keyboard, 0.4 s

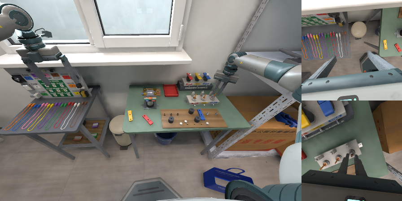R 494 496 578, 0 100 0, 87 0 -49, 22. L -460 300 437, 0 100 0, 99 0 12, 128. Base. Camera 593, 0 71 71, 100 0 0

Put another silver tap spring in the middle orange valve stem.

R> a11 f16 s64
